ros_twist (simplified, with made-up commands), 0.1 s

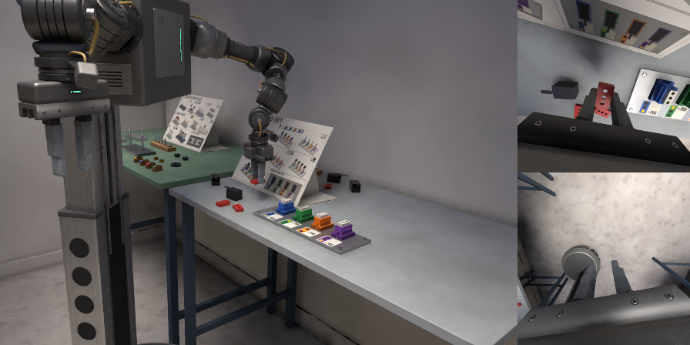R 201 -596 342, 0 1 -100, -44 -90 0, 28. L 331 272 89, 0 0 -100, 72 -69 0, 25. Base. Camera 570 -1163 503, -16 95 -26, 99 17 2

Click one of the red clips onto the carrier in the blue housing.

right_twist: {linear: {x: 0.000, y: 0.000, z: 0.000}, angular: {x: 0.00, y: 0.00, z: 0.00}}
right_gripper: {position: 0.028}
left_twist: {linear: {x: 0.202, y: -0.172, z: -0.001}, angular: {x: 0.00, y: 0.00, z: 0.00}}
left_gripper: {position: 0.000}
cmd_vel: {linear: {x: 0.000, y: 0.000}, angular: {z: 0.00}}
